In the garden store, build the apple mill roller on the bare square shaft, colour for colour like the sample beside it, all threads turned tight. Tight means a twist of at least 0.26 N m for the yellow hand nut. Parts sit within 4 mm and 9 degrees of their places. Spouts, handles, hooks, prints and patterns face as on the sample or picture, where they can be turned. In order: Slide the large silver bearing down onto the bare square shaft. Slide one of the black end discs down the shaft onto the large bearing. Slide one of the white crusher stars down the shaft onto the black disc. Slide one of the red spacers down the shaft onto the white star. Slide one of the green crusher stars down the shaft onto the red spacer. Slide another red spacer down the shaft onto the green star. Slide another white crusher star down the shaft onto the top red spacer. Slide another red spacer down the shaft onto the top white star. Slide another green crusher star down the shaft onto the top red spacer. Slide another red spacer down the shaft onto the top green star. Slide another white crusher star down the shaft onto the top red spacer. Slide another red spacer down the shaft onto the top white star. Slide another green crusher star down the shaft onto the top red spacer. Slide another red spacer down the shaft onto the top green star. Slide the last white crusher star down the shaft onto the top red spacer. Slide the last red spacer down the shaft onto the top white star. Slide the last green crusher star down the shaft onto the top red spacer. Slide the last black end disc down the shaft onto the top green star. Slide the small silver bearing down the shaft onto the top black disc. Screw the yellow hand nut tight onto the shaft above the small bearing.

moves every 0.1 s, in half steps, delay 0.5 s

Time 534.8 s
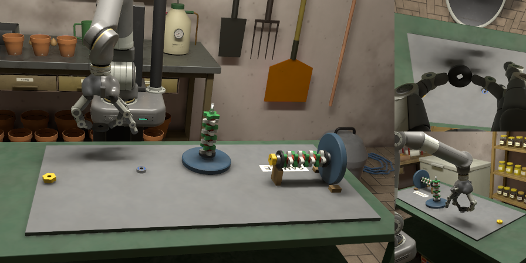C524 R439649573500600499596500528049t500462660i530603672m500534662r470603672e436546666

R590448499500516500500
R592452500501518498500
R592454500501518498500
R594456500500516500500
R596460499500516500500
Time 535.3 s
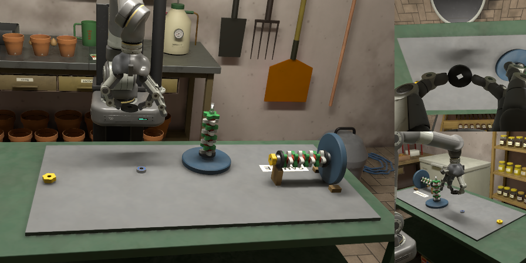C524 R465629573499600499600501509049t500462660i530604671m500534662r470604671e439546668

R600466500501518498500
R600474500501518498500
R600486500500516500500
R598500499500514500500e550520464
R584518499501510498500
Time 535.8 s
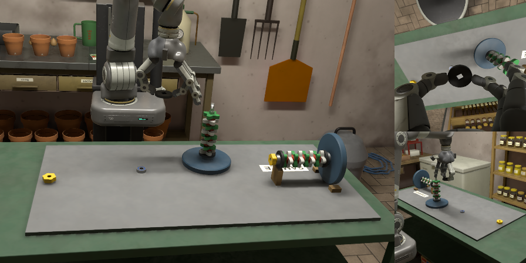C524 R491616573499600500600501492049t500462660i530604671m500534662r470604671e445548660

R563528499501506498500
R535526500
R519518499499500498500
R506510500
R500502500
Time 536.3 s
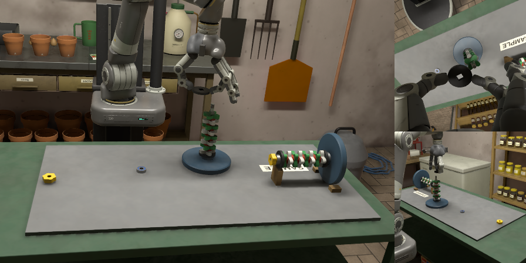C524 R516613573499600500597501478049t500462660i530604671m500535662r470604671e455552651

hold
hold
R498506499500486500500
R498510499500474500500
R500514500500480500500
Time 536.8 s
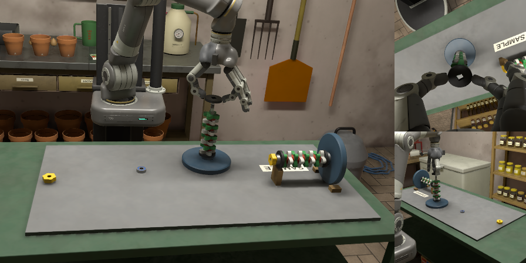C524 R524619573500600500597500476049t500462660i530604671m500535662r470604671e460554648

R500516500
R500522500
R500524500
R500522500
R500520500
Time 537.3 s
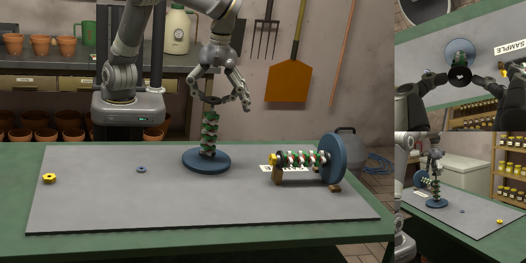C524 R524620573500600500599500487049t500462660i530604671m500535662r470604671e460554648

R499522502
R499520502t500502499i500501500m500498499r500501500
Rt500501500m500499500
Rt500499501i500499500m500501502r500499500
R500498500t500498503i500499500m500502504r500499500
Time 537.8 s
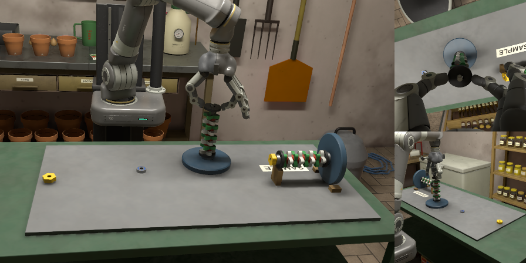C524 R524627573500600500599500489049t500462660i530604671m500535662r470604671e460554648

R500496500t500496506m500503506
Rt500497505
Ri500509495m500502502r500509495
Ri500515491r500512492
Ri500516489r500513491
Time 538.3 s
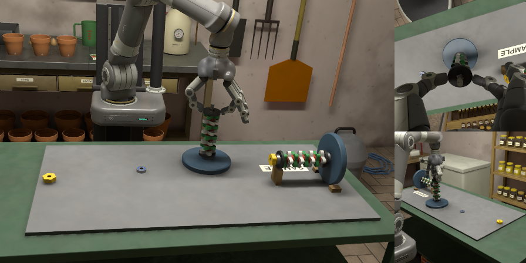C524 R524629573500600500599500489051t500461661i530604671m500536664r470604671e460554648

R500498500i500511492m500501500r500511492
R500488500t500500499i500506495
R498476499i500504497r500506495
R489456495
R474438488t500502498i500501499m500496494
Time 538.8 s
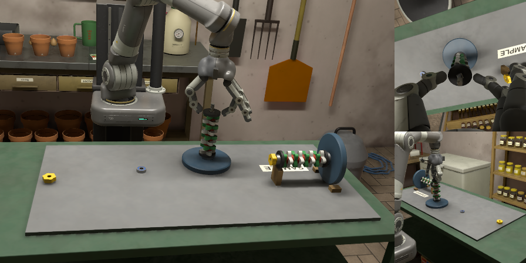C524 R524629573500600500599500489058t500458667i530615665m500539668r470613666e460554648

R446442478t500512492m500488492
R422456469500502500500t500511492m500489493
R407478463t500503499m500499500
R403500460t500504498i500499501m500491494r500496504
R411528462502502501500t500498499i500502498m500498499r500501500
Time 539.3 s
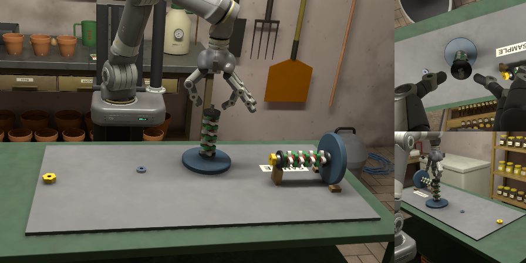C524 R522621572500600500599500489058t500458666i530624658m500540668r470624657e459554648

R418552466t500500501m500494498r500501500
R429572471499502502500t500503500i500499500m500487495r500498502
R438582476t500502500i500503497m500502501r500500499
R450590479i500505496
R456594481500502500500t500501499i500503497r500502498
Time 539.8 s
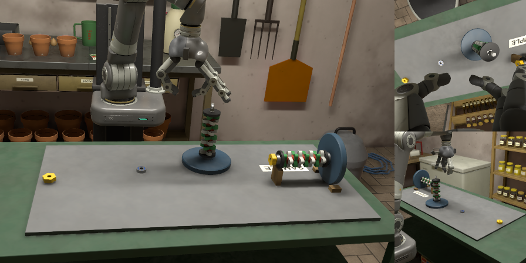C524 R499615563501600500599499488035t500468659i530622660m500527659r470623658e452552649

R461598484i500504496r500503497
R467596486498502499500r500503497
R472588490r500505496
R478574491r500503497
R485552494
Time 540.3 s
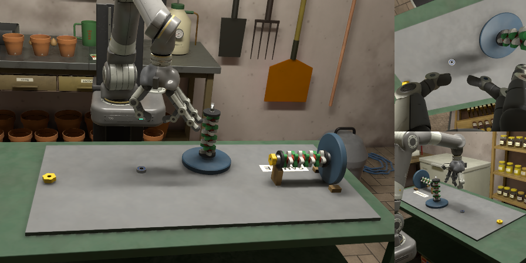C524 R481640555500600501599500486033t500470658i530623659m500527660r470620661e448552646

R492530498r500505496
R496512501r500503497
hold
Rr500505496
Rr500505496
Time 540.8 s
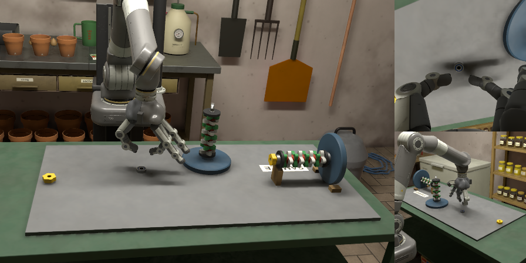C524 R474662552500600501599500485034t500470658i530625657m500528660r470620661e448555640

R502502501
R502510499r500503497
R502520499
R502534501
R502544501
